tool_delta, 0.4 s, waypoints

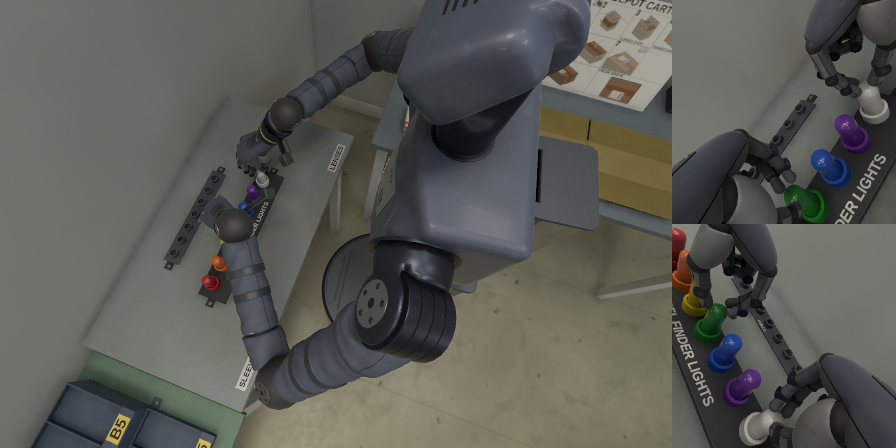R -212 831 457, -1 100 0, -98 -1 -20, 8, tips 13 36 124, 24 57 125, 6 60 127, -10 40 66, -21 39 60. L -267 829 308, -2 100 1, 72 1 -70, 17, tips 16 -30 124, 23 -64 125, 6 -60 123, -10 -40 66, -22 -39 60. Base. Camera 1777, 0 94 34, 100 0 0

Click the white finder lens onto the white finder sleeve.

R499500501501500500514t500491500i500509500m500507499r500499499l500500500 L498501504498501500514t499506500i500496500m501489503r500500500l500500500 B500500500
